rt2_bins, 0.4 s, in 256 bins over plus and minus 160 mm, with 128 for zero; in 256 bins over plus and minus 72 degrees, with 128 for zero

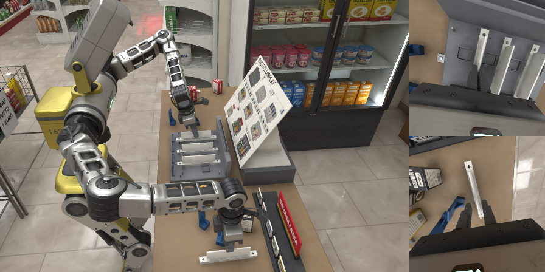R 473 -461 84, 0 -1 -100, 3 -100 1, 24. L 415 93 64, 26 0 -97, 0 -100 0, 3. Base. Camera 368 -940 844, 6 79 -61, 100 -9 -1

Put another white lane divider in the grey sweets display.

0 128 128 128 128 128 128 199 128 127 123 128 128 129 255 128 128 128
